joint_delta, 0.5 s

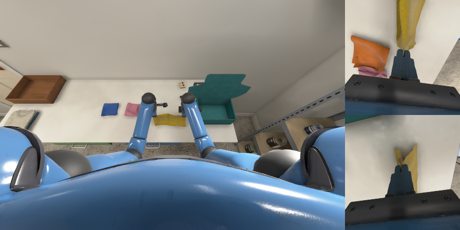R joints -19 9 100 -1 -105 -72, 475 -86 119, 5 1 -100, -100 0 -5, 2. L joints -12 7 102 -1 -106 101, 475 132 119, 6 0 -100, -100 2 -6, 2. Torso joints 786. Base. Head 0 63. Camera 93 0 872, 46 0 -89, 0 -100 0

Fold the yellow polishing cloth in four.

R521567477493483476498 L504572472495481494498 B500500500
